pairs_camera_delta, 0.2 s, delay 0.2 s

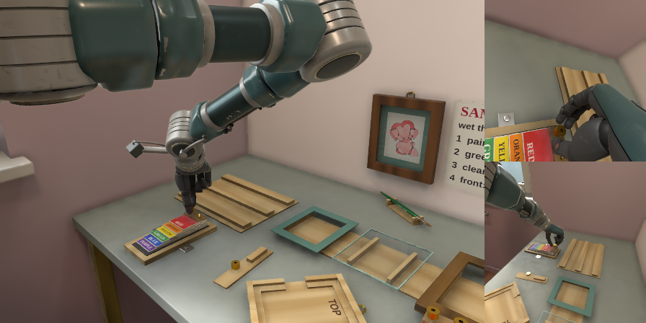R -122 99 869, 4 94 34, -9 -34 94, 19, tips 15 30 124, 24 63 125, 7 64 125, -10 40 66, -21 39 59. Base. Camera 449, -4 -94 -35

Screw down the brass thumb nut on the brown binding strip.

position x=+1 y=+1 z=+2 rotation rx=+0.5 ry=-3.6 rz=-0.7 grip=-9 thumb thumb_x=+0 thumb_y=+6 thumb_z=-1 index index_x=+0 index_y=-5 index_z=-1 middle middle_x=-1 middle_y=-4 middle_z=-1 ring ring_x=+0 ring_y=+0 ring_z=-2 little little_x=+0 little_y=+0 little_z=-1 | base forward=+0 left=+0 turn_left=+0.0
